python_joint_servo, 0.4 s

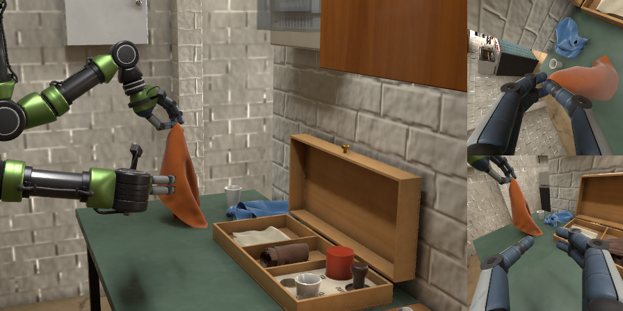R joints 5 -21 102 81 -90 -2, 416 -38 210, 69 69 -21, 71 -70 0, 34, tips 0 -26 145, 12 25 147, -12 25 146. L joints 7 -4 125 10 -105 22, 543 273 291, 78 19 -60, -49 -42 -76, 0, tips 0 4 145, 12 -6 149, -12 1 145. Torso joints 772. Base. Camera 101 -1365 586, 34 91 -23, 94 -35 0
right.servo_j([0.095, -0.366, 1.773, 1.410, -1.567, -0.030])
right.gripper.move(0.034)
right.move_thumb(0.000, -0.026, 0.145)
right.move_index(0.012, 0.025, 0.147)
right.move_middle(-0.012, 0.025, 0.146)
left.servo_j([0.124, -0.070, 2.177, 0.169, -1.830, 0.386])
left.gripper.move(0.000)
left.move_thumb(0.000, 0.004, 0.145)
left.move_index(0.012, -0.006, 0.149)
left.move_middle(-0.012, 0.001, 0.145)
torso.move(0.772)
base.move(0.000, 0.000, 0.000)

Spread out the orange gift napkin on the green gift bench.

left.move_thumb(0.000, -0.020, 0.130)
left.move_index(0.012, 0.018, 0.136)
left.move_middle(-0.012, 0.017, 0.136)
